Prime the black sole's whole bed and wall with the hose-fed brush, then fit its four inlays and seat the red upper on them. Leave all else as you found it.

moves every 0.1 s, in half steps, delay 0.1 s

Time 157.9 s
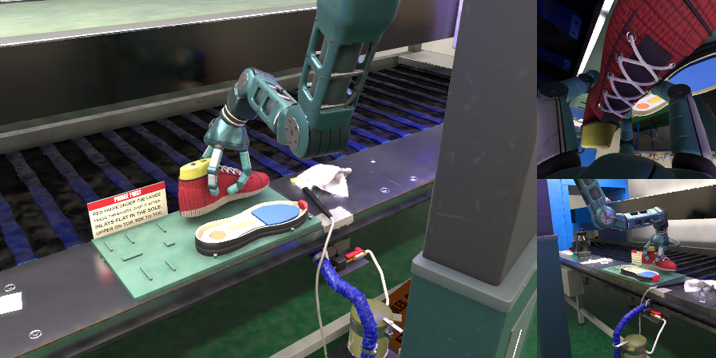C527 R472633499485594469568487428053t500449652i521512649m475515650e518577443

hold
Ri486490492m518488491
Ri486490492m518488492
Ri486490492m518488492
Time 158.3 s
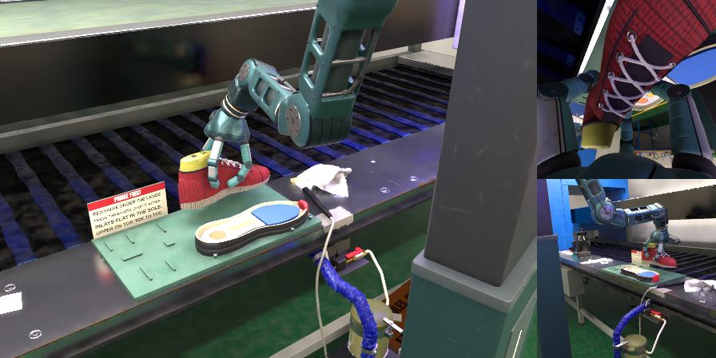C527 R472630500485594469568487428053t500449652i521512649m475515650e518573444

Ri486490492m518488492
R508494488i486489492m517488491
R524494458503504501500i486489492m517488491
R543494429500506500500i487489492m517487491
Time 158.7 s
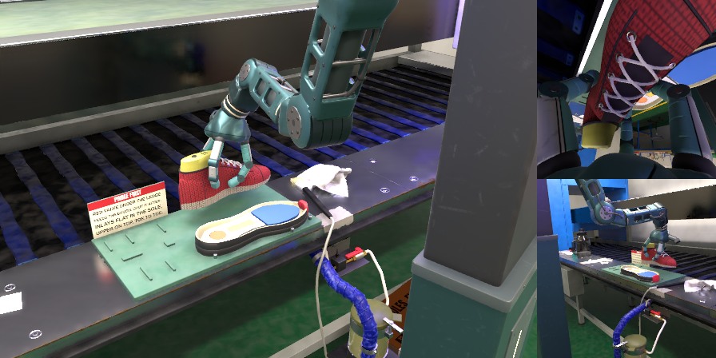C527 R474630497484594470567488427053t500449652i521512649m475515651e520574440

R553494415500508500500i487489492m517487491
R553492415503508501500i487488492m517487491
R552494413501508502500i487488492m517487491
R544494427500506500500i487488492m517487491
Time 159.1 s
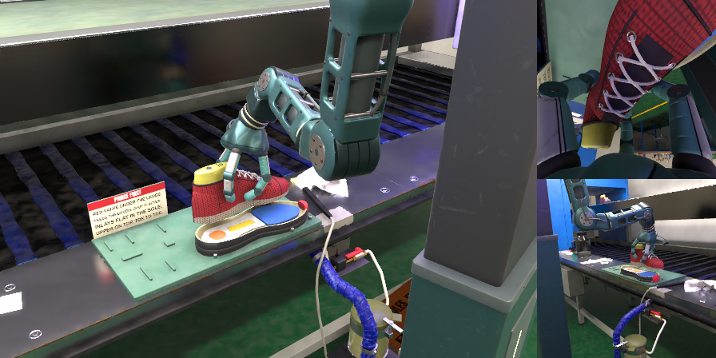C527 R483629481482594471563489424053t500449652i521512649m475515651e527578425

R524494458i487488492m517487491
Ri487488492m517486491
R499496503i488487492m516486491
Ri488487492m516486491
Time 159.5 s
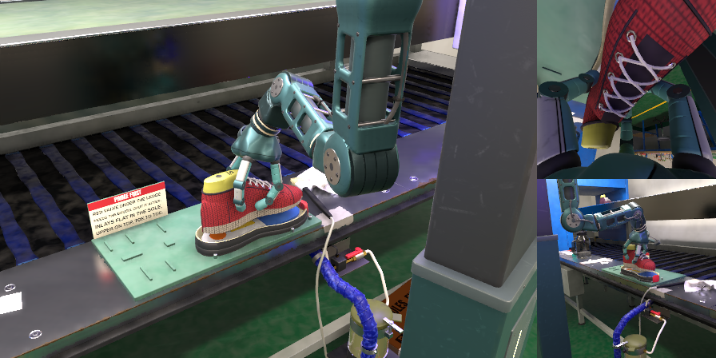C527 R488629473482594471562488422053t500449652i521512649m475515651e531579414

Ri488487492m516486491
Ri488487492m516486491
R502504499501500504500i488487492m516486491
R501518502505500507500i488486492m516486491
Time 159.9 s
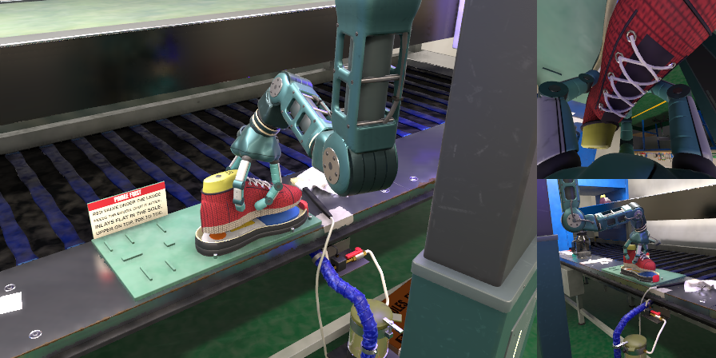C527 R488629473482594471562488422053t500449652i521512649m475515651e531579414

R501524502i488486492m516486491
R499518503501498504500i488486492m515486491
R501512502i489486492m515486491
R501510502i489486492m515486491
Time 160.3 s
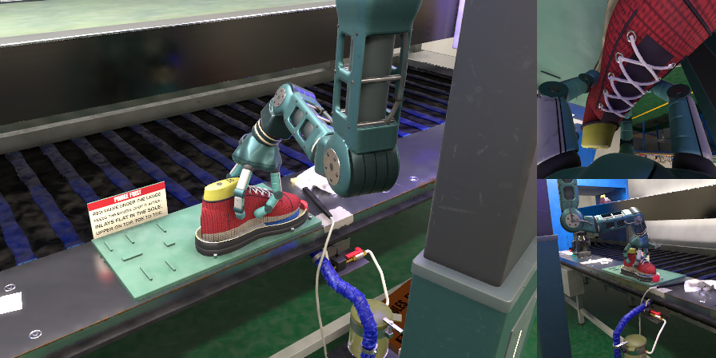C527 R487634474479594472563491423053t500449652i521512649m475515651e531579413

R500506500i489486492m515486491
Ri489486492m515486492
Ri490486493m514486493
Ri490486493m514486492
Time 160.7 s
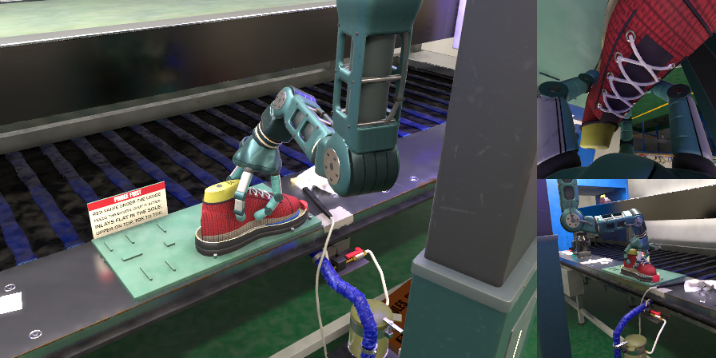C527 R487635474479594472563491423053t500449652i520512649m475514650e531579414

R501504497t500526495i489490494m513489494
Rt500512499i496494498m506494498
R499502498t500499500i500500501m500500501
R499500498t500499500i501501500m499501500
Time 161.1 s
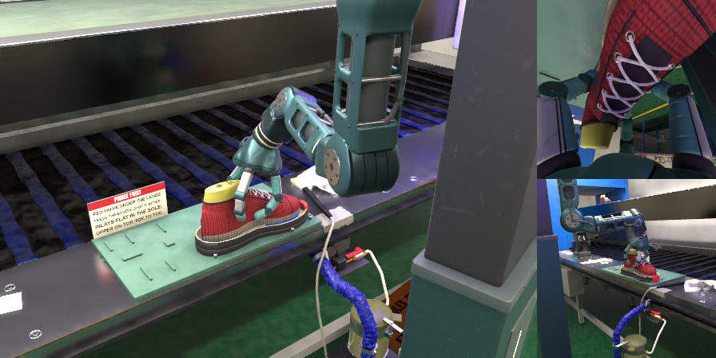C527 R488635474479594472563492423053t500448653i521512649m475514650e531579413

Rt500499500i502501500m498501500
R500498500t500499500m498501500
R500492500t500497500i504502500m496502500
R503470501500496500500t500491500i518510502m483510501
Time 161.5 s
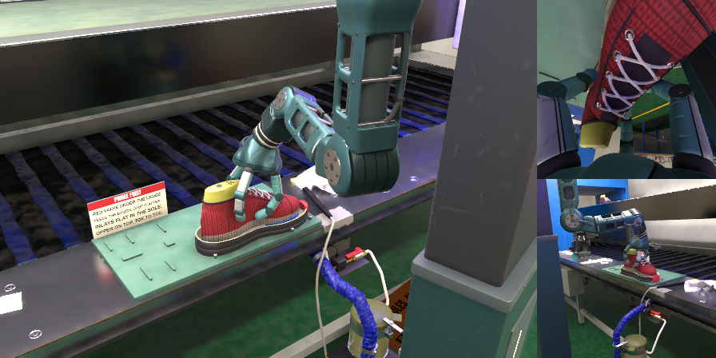C527 R488635474479594472563491423059t500444653i523513649m473516650e531579413

R506444504500490500500t500486500i532519502m477514502
R507424508500486500500t500484499i530517502m476514501
R509418507500482500500t500485500i523513501m480511501
R509426507506480500500t500491500i511506500m488507500
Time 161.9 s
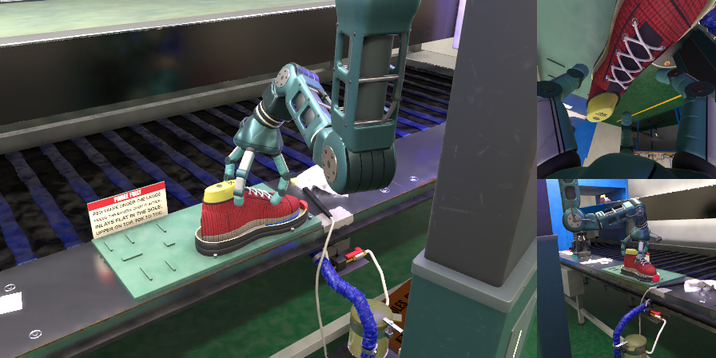C527 R489623475481594471568492428109t500429652i552530652m450529652e530579415

R507438508518480502500t500497500
R507452506527480502500t500503500
R509462505532480505500t500505500
R509466505534478506500t500505500
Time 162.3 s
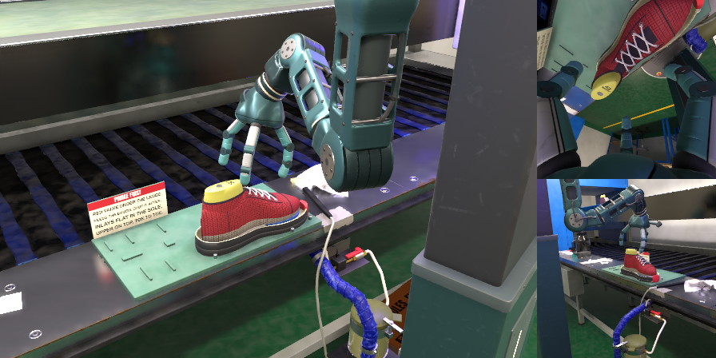C527 R491610477483597485580505440123t500426653i559534652m441534653e530579415

R509466507536478505500t500505500
R509466507536478505500t500504500
R509466507536478505500
R509466507536478505500
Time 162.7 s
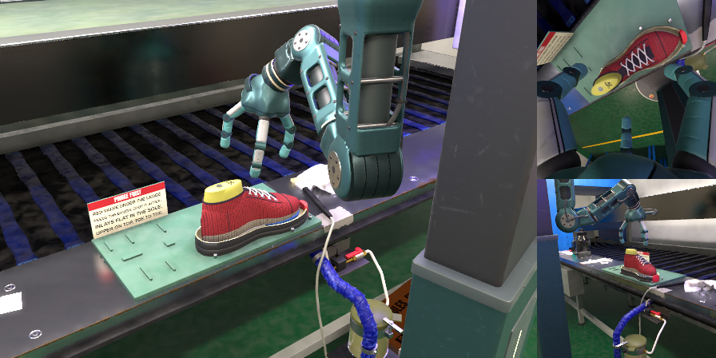C527 R492603479480598506587520454120t500431653i559534652m441534653e532579410

R509468507536480505500
R506478504526486505500
R503490501511494502500
hold
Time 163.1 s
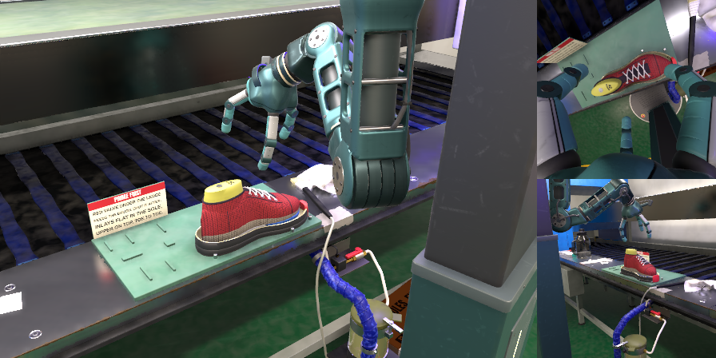C527 R494597480475594524590531471119t500431653i559534652m441534653e532578403

hold
hold
hold
R500500500
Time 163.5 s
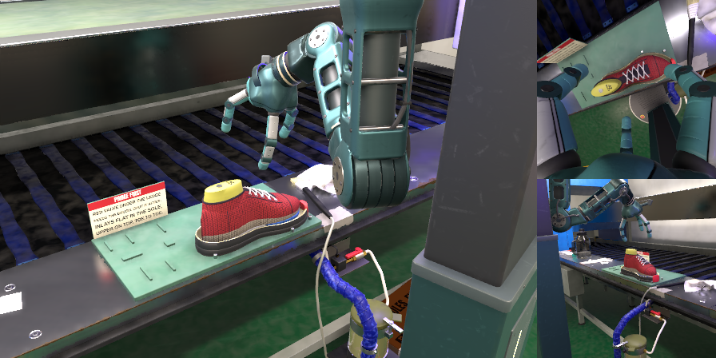C527 R494598480476594524591531471119t500431653i559534652m441534653e532578403

hold
hold
hold
hold
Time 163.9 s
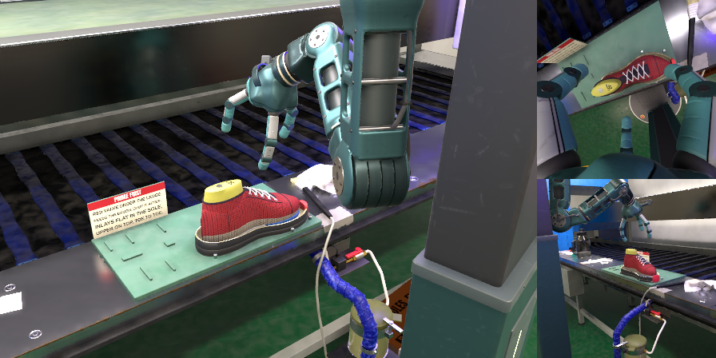C527 R494598480476594524591531471119t500431653i559534652m441534653e532578403

hold
hold
hold
hold
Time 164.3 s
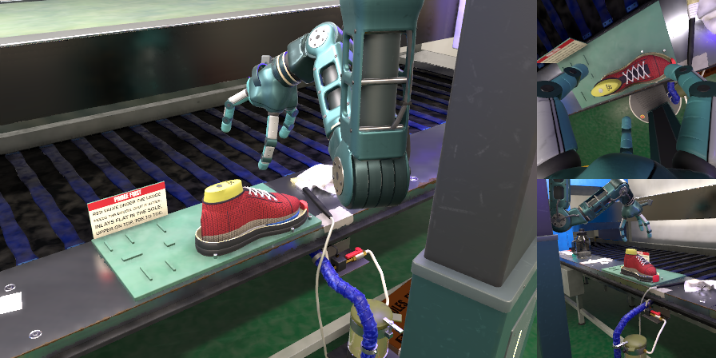C527 R494598480476594524591531471119t500431653i559534652m441534653e532578403

done
